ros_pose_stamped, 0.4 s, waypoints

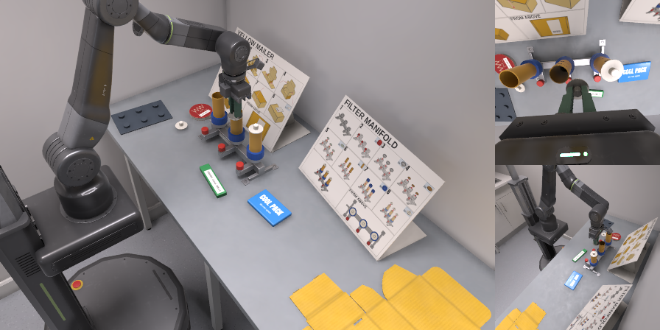R 565 -36 220, 0 -1 -100, 1 -100 1, 15. Base. Camera -38 -951 1087, 41 57 -71, 82 -58 0
pose: {position: {x: 0.5655, y: -0.0357, z: 0.2204}, orientation: {x: 1.000, y: 0.005, z: 0.001, w: 0.003}}
gripper: {position: 0.0150}
base: {forward: 0.0000, left: 0.0000, turn_left: 0.000}

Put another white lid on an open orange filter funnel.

pose: {position: {x: 0.5923, y: 0.0017, z: 0.2320}, orientation: {x: 1.000, y: 0.005, z: 0.002, w: 0.000}}
gripper: {position: 0.0121}
base: {forward: -0.0001, left: -0.0001, turn_left: 0.000}
